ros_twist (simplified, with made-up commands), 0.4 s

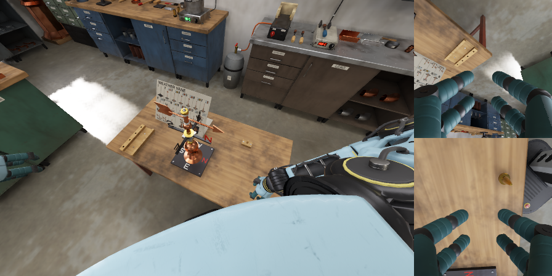R 172 -299 154, 6 5 -100, -64 77 -1, 35, tips 18 -25 131, 19 26 131, -19 26 131, -19 -25 131. L 434 421 469, 50 0 -87, -1 100 0, 21, tips 19 19 131, 19 -19 131, -19 -19 131, -19 19 131. Base. Camera 118 -23 854, 51 -18 -84, -34 -94 0

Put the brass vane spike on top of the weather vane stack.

right_twist: {linear: {x: -0.089, y: 0.041, z: -0.101}, angular: {x: -0.10, y: 0.10, z: 0.21}}
right_gripper: {position: 0.035}
right_thumb: {thumb_x: 0.000, thumb_y: 0.000, thumb_z: 0.000}
right_index: {index_x: 0.000, index_y: 0.000, index_z: 0.000}
right_middle: {middle_x: 0.000, middle_y: 0.000, middle_z: 0.000}
right_ring: {ring_x: 0.000, ring_y: 0.000, ring_z: 0.000}
left_twist: {linear: {x: 0.000, y: 0.000, z: 0.000}, angular: {x: 0.00, y: 0.00, z: 0.00}}
left_gripper: {position: 0.021}
left_thumb: {thumb_x: 0.000, thumb_y: 0.000, thumb_z: 0.000}
left_index: {index_x: 0.000, index_y: 0.000, index_z: 0.000}
left_middle: {middle_x: 0.000, middle_y: 0.000, middle_z: 0.000}
left_ring: {ring_x: 0.000, ring_y: 0.000, ring_z: 0.000}
cmd_vel: {linear: {x: 0.000, y: 0.000}, angular: {z: 0.000}}
